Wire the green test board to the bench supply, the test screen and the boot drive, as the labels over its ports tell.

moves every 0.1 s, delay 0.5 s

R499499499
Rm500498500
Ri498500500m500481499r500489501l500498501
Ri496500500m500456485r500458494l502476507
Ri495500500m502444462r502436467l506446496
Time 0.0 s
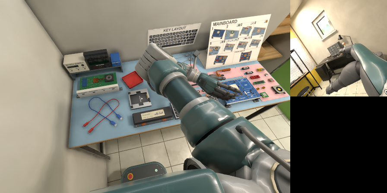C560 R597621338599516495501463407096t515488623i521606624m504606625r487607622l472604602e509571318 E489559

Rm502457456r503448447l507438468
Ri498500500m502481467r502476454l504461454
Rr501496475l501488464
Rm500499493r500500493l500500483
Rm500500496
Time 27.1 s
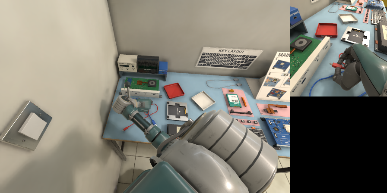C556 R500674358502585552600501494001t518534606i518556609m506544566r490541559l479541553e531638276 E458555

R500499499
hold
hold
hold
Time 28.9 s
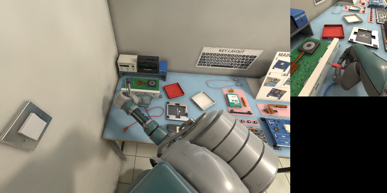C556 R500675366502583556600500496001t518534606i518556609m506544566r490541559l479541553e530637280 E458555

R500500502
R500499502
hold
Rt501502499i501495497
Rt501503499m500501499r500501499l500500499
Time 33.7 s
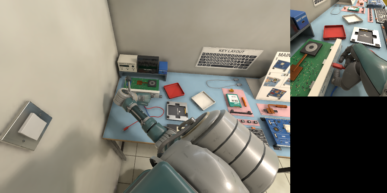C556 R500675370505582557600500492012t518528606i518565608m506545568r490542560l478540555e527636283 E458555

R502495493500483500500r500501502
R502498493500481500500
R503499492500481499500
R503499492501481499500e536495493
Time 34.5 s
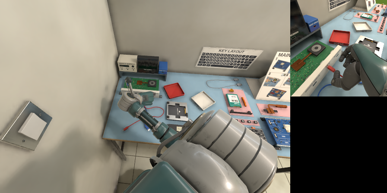C556 R501665364489583555598499521015t517526606i517568608m506544574r490540566l479539560e541637277 E458555

R503499493500481500500
R502499493500481500500
R501499493501481500500
R501500494501481500500e534478506
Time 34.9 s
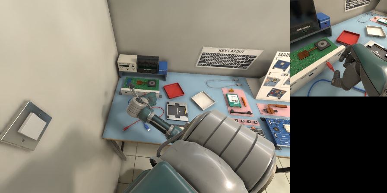C556 R501666361474583550588498547015t517526606i517568608m506544574r490540566l479539560e556634275 E458555

R502500494500481500500
R502499494500481500500
R502499493500481500500
R501499493500481500500
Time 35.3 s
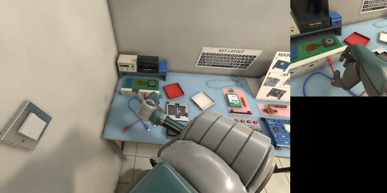C556 R502666358462583541571498570015t517526606i517568608m506544574r490540566l479539560e570628275 E458555

R501500494500481500500e525469516
R501500495500481500500e522467519
R501500495500481500500e519468519
R501499494500481500500e516469519
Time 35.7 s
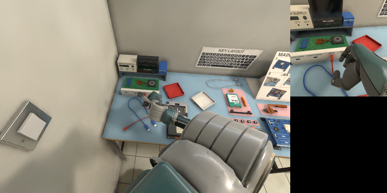C556 R502666355451582528546498589015t517526606i517568608m506544574r490540566l479539560e586615278 E458555

R501500493500481500500e513469520
R500500494501481500500e510469521
R500500494501481500500e506470522
R500500494500481499500e504471523
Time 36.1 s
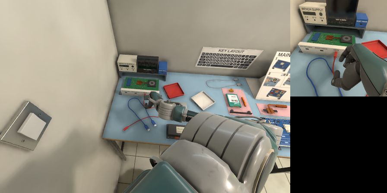C556 R503666352445582513520498598015t517526606i517568608m506544574r490540566l479539560e595603285 E458555

R501500494500481499500
R500500494500481500500
R500500495500484500500
R500499497
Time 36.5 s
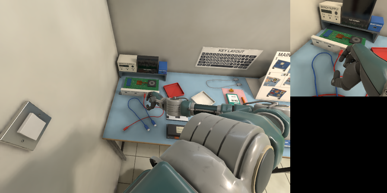C556 R503666349443582500495497600015t517526606i517568608m506544574r490540566l479539560e599593292 E458555

hold
hold
hold
R500500497500492500500
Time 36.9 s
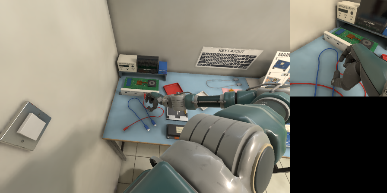C556 R504666346446583484468498595015t517526606i517568608m506544574r490540566l479539560e599582301 E458555

R500500495500484500500
R499500495500481500500
R499500494500481500500
R500499494500481500500
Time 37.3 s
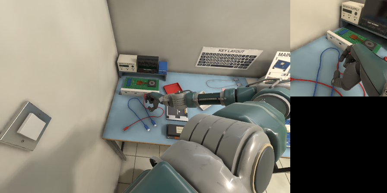C556 R504666346447583482464498593015t517526606i517568608m506544574r490540566l479539560e599579303 E458555

R501499494500481500500
R501499494500481500500
R501500494500481500500
R500500493500481500500
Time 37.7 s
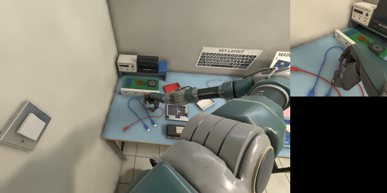C556 R504666344452583471445498583015t517526606i517568608m506544574r490540566l479539560e596574309 E458555

R500500493500481500500
R500500493500481500500
R500500493500481500500
R499499492500481500500
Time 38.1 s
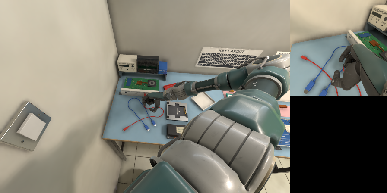C556 R505666341462582458424497565015t517526606i517568608m506544574r490540566l479539560e592570316 E458555

R499499492500481500500
R499499493500481500500
R500500493500481500500
R500500492500482500500
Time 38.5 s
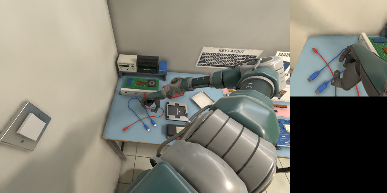C556 R506666338475582449409497541015t517526606i517568608m506544574r490540566l479539560e589573318 E458555

R499499492500482501500
R499499492500481501500
R499500492500481500500
R499500492500481500500
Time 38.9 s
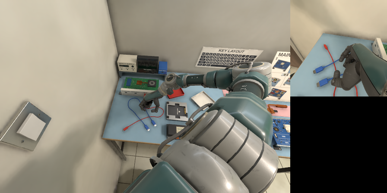C556 R506666335490582444401497514015t517526606i517568608m506544574r490540566l479539560e585579320 E458555

R500500491500481500500
R500500491500481500500
R500499491500481500500
R499499491499481500500
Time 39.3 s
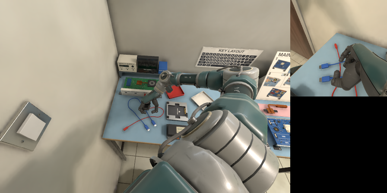C556 R507666332505582443401496486015t517526606i517568608m506544574r490540566l479539560e580584321 E458555

R499500491499481500500
R499500492500482500500
R500499492500483500500
R500499493500487500500
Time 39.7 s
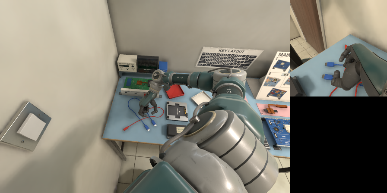C556 R507666329522582447410496456015t517526606i517568608m506544574r490540566l479539560e573590324 E458555

R500500495500492500500
R500500497500496500500
hold
hold
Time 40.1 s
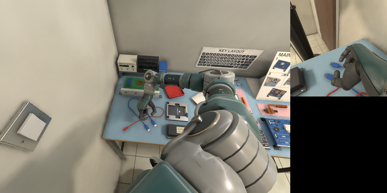C556 R508667327534581453423495436015t517526606i517568608m506544574r490540566l479539560e568593326 E458555

R498504496502503499500
R495509492505506499500
R493515488507509499500
R492519486509510498500e510504492
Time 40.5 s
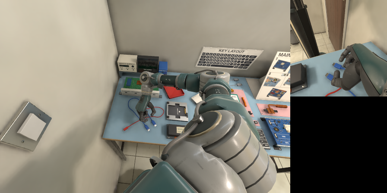C556 R508667326539581457431495428015t517526606i517568608m506544574r490540566l479539560e565594327 E458555

R492520486508510498500
R493519489507508499500
R496517494504505500500
R498515497
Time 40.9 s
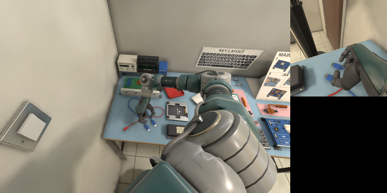C556 R507669324537583458427499432015t517526606i517568608m506544574r490540566l479539560e566594326 E458555

R500512498
R500509499
hold
hold
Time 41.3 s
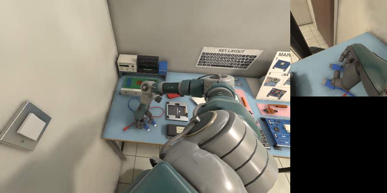C556 R503679319534586463418507443015t517526606i517568608m506544574r490540566l479539560e569597323 E458555

R502503498500500500500t498500500
Rt497501500
Ri499500500
R502503498500500501500
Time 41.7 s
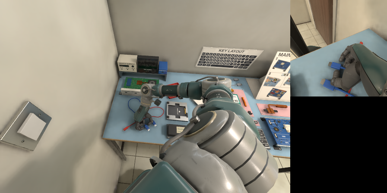C556 R503682320534587463418507443016t519526606i518568608m506544574r490540566l479539560e567598323 E458555

R502502498504500503500t496501500
R502502498507500505500
R501502498505500504500
R501502499t498503500i500497500
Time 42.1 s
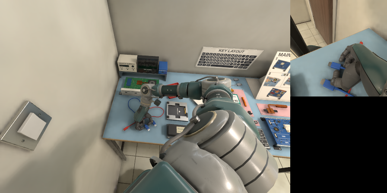C556 R503682320534587463418508443015t519526606i518568608m506544574r490540566l479539560e567598323 E458555

Rt500505500i501495500
hold
Ri501495500
Rt499502500i500495500
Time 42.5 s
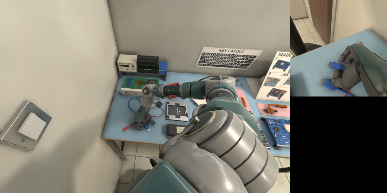C556 R503682320530590469418508444015t518526606i517568608m506544574r490540566l479539560e570597322 E458555

Rt499502500i500495500
Rt499501500i500498500
Rt499500499i500499499
Rt500502498i501497498m500500497r500500497l500501498
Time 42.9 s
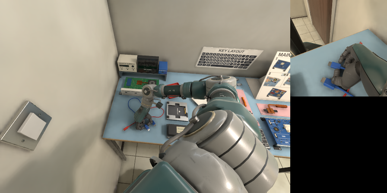C556 R503682320530591470418509444009t519530606i518563608m506544574r490540566l479539560e571596322 E458555

Rt500504497i501495497l501500497
R501500499t500504498i501495498m500500497r500500497l501501497
R501496498t500504499i501493498m500500497r500500497l501501497
R501491498m500500497r500500497
